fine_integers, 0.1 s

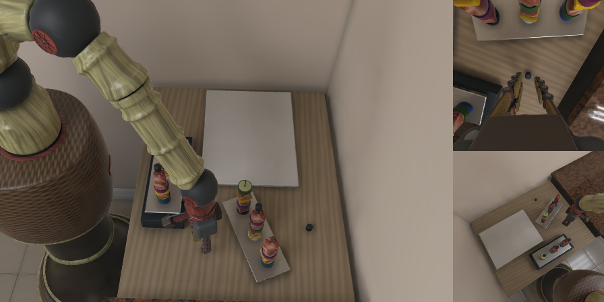R 456 -288 61, 0 0 -100, 23 -97 0, 29. Base. Camera 439 -770 1138, 9 58 -81, 99 -13 1
45607,-28839,6056,31193,3601,73,2854,0,0,0

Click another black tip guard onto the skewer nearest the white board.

45595,-28804,5098,31193,3599,65,2854,9,0,0
